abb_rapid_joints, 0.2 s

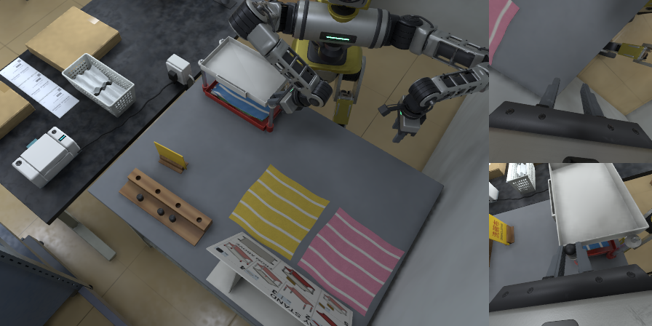R joints 131 13 -129 109 -49 102 7, 309 -178 198, -33 -64 -69, -89 46 0, 21. L joints 109 55 -91 114 106 -99 -30, 385 222 212, 0 0 -100, -100 -1 0, 41. Torso joints 335. Base. Camera 1080 -139 1236, -44 -8 -89, -17 99 -1
T_ROB_R: MoveAbsJ [131.0,12.7,-129.0,108.7,-48.6,102.3,6.8], vmax, fine, tool0;
T_ROB_R: g_MoveTo 20.9;
T_ROB_L: MoveAbsJ [109.4,55.2,-91.0,113.6,106.3,-99.4,-29.6], vmax, fine, tool0;
T_ROB_L: g_MoveTo 40.6;
Set_torso [334.7];
Set_base [0.0,0.0,0.0];

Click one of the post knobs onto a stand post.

T_ROB_R: MoveAbsJ [130.7,12.6,-129.1,108.8,-48.7,102.1,7.0], vmax, fine, tool0;
T_ROB_R: g_MoveTo 0.0;
